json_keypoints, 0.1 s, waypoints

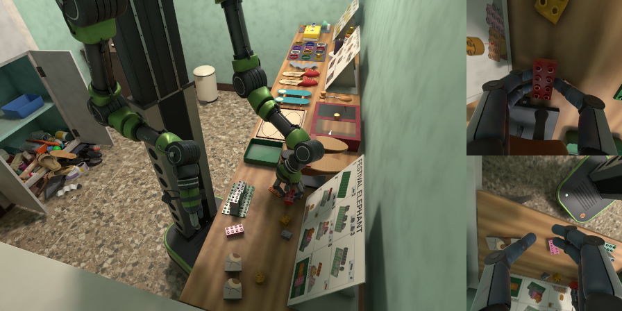R 323 -248 143, 0 0 -100, -77 64 0, 24, tips 0 -21 145, 12 20 146, -12 20 147. L 448 98 39, 8 3 -100, -90 -42 -9, 25, tips 0 20 144, 12 -22 146, -12 -22 146. Base. Camera 803 -517 869, -54 52 -66, 74 67 -8
{"right": {"points": [323.2, -247.9, 262.7, 340.0, -262.5, 142.8, 306.0, -233.9, 142.7], "thumb": [0.0, -21.4, 145.1], "index": [11.5, 20.1, 146.3], "middle": [-11.5, 20.2, 146.7]}, "left": {"points": [438.6, 93.7, 158.4, 427.7, 88.4, 36.9, 468.4, 107.3, 40.8], "thumb": [0.0, 20.2, 144.0], "index": [11.5, -22.0, 146.3], "middle": [-11.5, -22.0, 146.3]}, "base": [0.0, 0.0, 0.000]}

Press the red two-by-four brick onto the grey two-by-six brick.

{"right": {"points": [321.9, -248.1, 263.3, 339.0, -262.4, 143.3, 304.8, -233.6, 143.3], "thumb": [0.0, -21.2, 145.2], "index": [11.5, 19.3, 146.2], "middle": [-11.5, 20.5, 146.8]}, "left": {"points": [352.1, 55.2, 198.4, 347.3, 52.7, 77.5, 375.5, 65.8, 80.1], "thumb": [0.0, -8.2, 129.7], "index": [11.5, 3.0, 136.3], "middle": [-11.5, 2.9, 136.3]}, "base": [0.3, 0.1, -0.001]}
